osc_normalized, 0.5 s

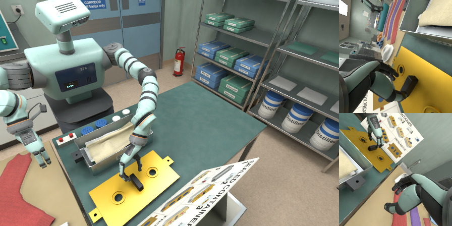R 496 -261 978, -3 0 -100, 100 1 -3, 34, tips 13 16 104, 18 63 105, 3 63 105. L 696 -40 913, 41 1 -91, -3 100 -1, 40, tips 13 -13 104, 18 -65 105, 3 -66 106. Base. Camera 1030 -203 1517, -55 53 -65, 65 75 6

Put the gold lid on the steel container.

[0.000, 0.000, 0.000, 0.000, 0.000, 0.000, 0.15, 0.000, 0.000, 0.000, 0.000, 0.000, 0.000, 0.000, 0.000, 0.000, 0.078, 0.003, -0.166, 0.000, 0.000, 0.000, 0.29, 0.001, -0.036, -0.006, -0.003, 0.029, -0.003, 0.000, 0.025, -0.005, 0.000, 0.000, 0.000]
